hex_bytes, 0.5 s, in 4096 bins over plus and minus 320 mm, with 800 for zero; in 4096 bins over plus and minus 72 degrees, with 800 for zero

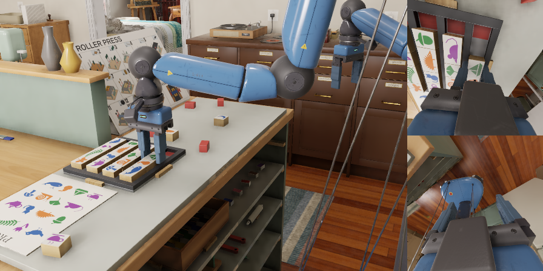R 455 351 1318, 0 100 0, 81 0 59, 94. L -133 408 901, 0 100 1, 88 0 -48, 33. Base. Camera 456, -1 37 93, 100 3 0

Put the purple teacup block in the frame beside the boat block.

8008008008008008000008008008008008008007DA800800800
